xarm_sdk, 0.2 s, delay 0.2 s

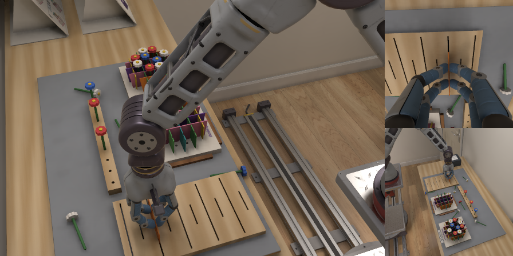R 782 -151 61, 0 0 -100, 100 -1 0, 0, tips 18 -6 146, 18 7 146, -18 7 146, -18 -6 146. Base. Camera 862 333 777, -23 -68 -70, -95 32 0
arm.set_servo_cartesian([781.8, -151.4, 60.8, -179.9, -0.1, 89.6])
arm.set_gripper_position(0)
arm.move_thumb(18.4, -6.0, 146.5)
arm.move_index(18.4, 6.7, 146.4)
arm.move_middle(-18.4, 6.7, 146.0)
arm.move_ring(-18.4, -6.2, 146.1)
base.move(0.0, 0.0, 0.0)

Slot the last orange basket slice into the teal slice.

arm.set_servo_cartesian([763.7, -179.2, 96.6, -180.0, -0.1, 76.0])
arm.move_thumb(18.4, 4.6, 141.5)
arm.move_index(18.4, -9.3, 138.5)
arm.move_middle(-18.4, -8.1, 139.2)
arm.move_ring(-18.4, 8.9, 139.0)
